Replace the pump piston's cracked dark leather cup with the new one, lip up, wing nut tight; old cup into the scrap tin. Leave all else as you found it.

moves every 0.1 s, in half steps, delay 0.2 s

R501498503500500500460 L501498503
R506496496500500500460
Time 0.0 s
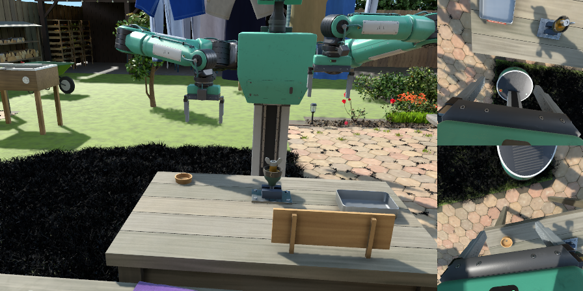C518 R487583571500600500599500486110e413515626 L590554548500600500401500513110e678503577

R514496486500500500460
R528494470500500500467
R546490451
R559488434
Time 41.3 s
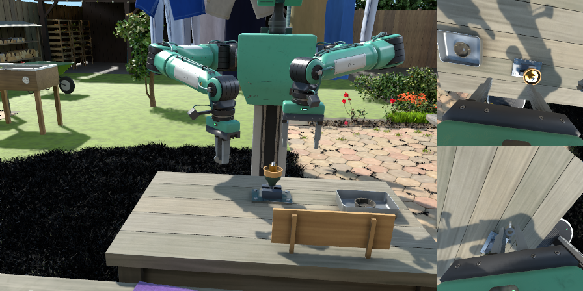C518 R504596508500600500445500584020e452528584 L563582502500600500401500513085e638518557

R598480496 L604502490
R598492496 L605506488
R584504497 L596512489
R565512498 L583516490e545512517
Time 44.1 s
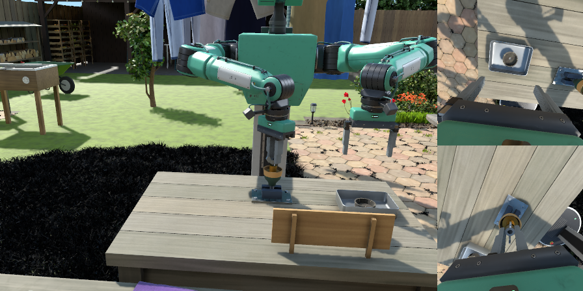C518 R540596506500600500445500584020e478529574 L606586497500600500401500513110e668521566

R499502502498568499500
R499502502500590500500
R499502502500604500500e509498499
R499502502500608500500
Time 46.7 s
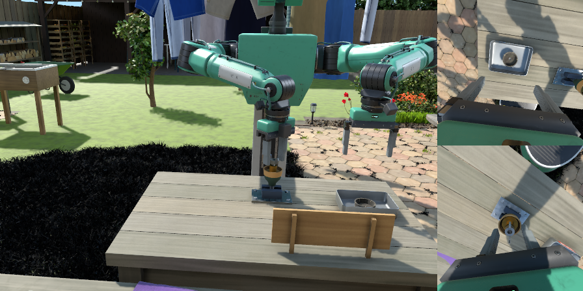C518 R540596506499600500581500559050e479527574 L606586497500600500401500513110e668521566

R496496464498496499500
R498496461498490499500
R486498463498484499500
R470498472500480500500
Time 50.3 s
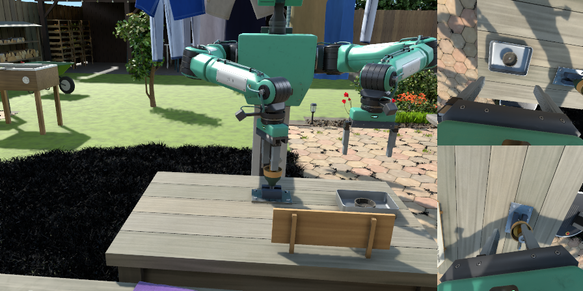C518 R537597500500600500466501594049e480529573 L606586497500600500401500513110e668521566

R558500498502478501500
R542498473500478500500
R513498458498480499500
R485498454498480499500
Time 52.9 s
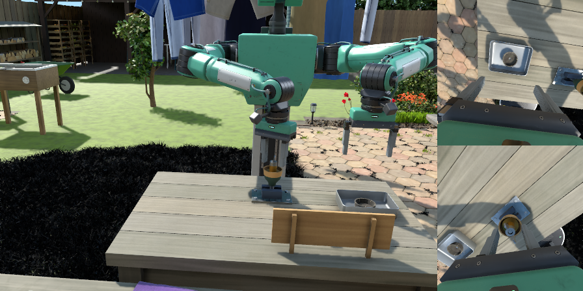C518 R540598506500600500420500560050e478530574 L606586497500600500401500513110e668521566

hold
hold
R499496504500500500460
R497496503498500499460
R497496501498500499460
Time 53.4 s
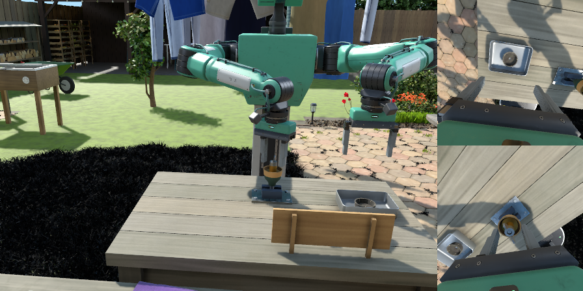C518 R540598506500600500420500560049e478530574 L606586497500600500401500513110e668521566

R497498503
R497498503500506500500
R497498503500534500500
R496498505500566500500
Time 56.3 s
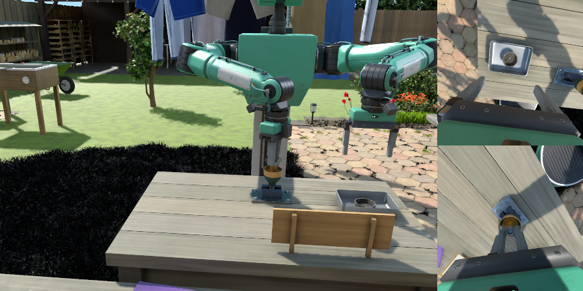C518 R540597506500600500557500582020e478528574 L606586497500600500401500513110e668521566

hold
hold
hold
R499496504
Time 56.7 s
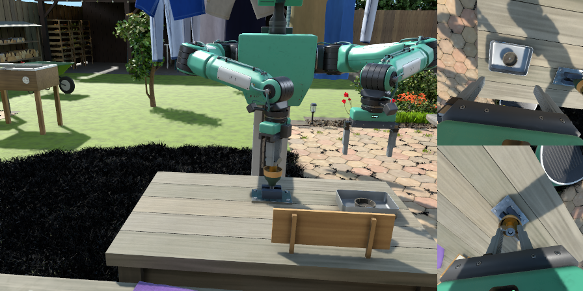C518 R540597506500600500559500580046e478528574 L606586497500600500401500513110e668521566

R499484504
R497468503500500500540
R494444504500500500540
R488424508500500500540e496460505
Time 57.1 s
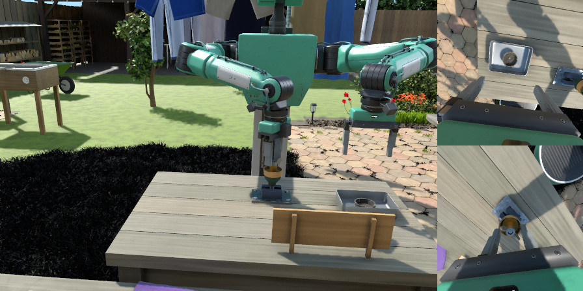C518 R540596506500600500561500580045e477527574 L606586497500600500401500513110e668521566

R469412520500500500538
R448414532
R425434542
R411460550e416480537
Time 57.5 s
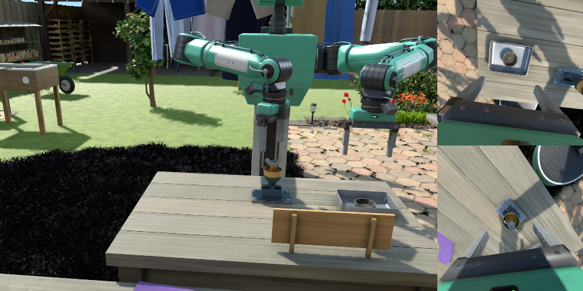C518 R537582508500600499560501580110e474519576 L606586497500600500401500513110e668521566

R414488549e420492538
R426506543e434502533
R448516530e455508524
R468516518502500501500
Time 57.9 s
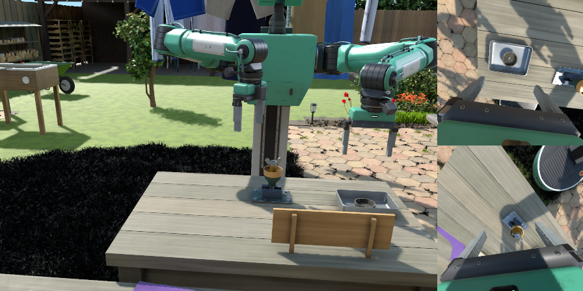C518 R520572517500600499561501580110e455514584 L606585497500600500401500513110e668521566

R486510510
hold
hold
hold
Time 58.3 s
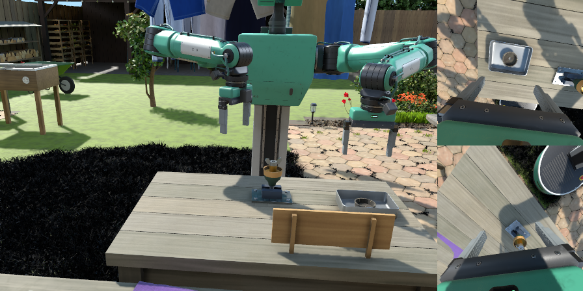C518 R512576521500600500560500580110e448515588 L606586497500600500401500513110e668521566

hold
hold
hold
hold
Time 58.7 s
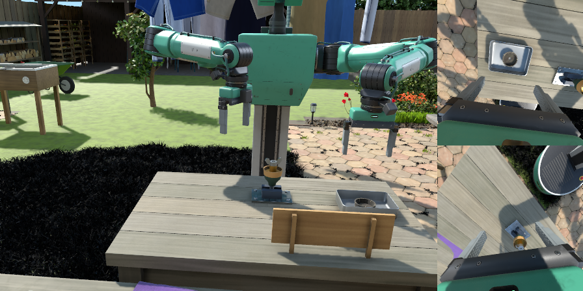C518 R512576521500600500561500580110e448515588 L606586497500600500401500513110e668521566

hold
hold
hold
hold
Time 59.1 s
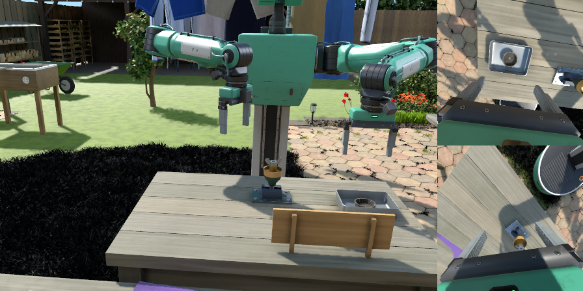C518 R512576521500600500561500580110e448515588 L606586497500600500401500513110e668521566

done
